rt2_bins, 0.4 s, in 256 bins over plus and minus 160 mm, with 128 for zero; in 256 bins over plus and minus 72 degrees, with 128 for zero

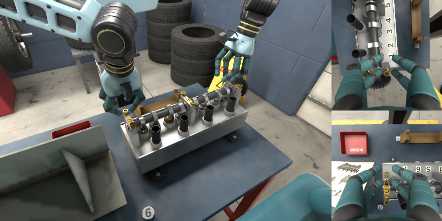R 410 -117 194, -29 -1 -96, -1 100 0, 20, tips 19 -18 131, 19 19 131, -19 18 131, -19 -18 131. L 422 231 192, -2 -29 -96, -100 8 0, 20, tips 19 18 131, 19 -18 131, -19 -19 131, -19 18 131. Base. Camera 800 -191 509, -66 35 -66, 47 89 0

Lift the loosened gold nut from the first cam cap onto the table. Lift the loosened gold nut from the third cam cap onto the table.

0 128 128 128 128 128 128 218 128 131 128 128 125 128 128 126 128 128 130 128 128 127 127 128 128 128 217 128 126 128 128 131 128 128 131 128 128 126 128 128 128 128
